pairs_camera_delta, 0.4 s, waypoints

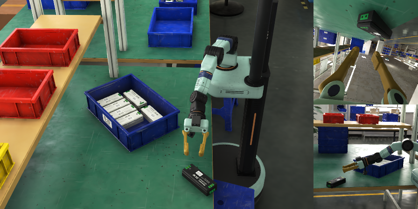R 132 165 1354, -13 83 -54, 99 6 -15, 34. Camera 1038, -3 -80 -59

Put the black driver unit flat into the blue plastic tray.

position x=-1 y=+12 z=+4 rotation rx=-0.1 ry=+0.0 rz=+0.1
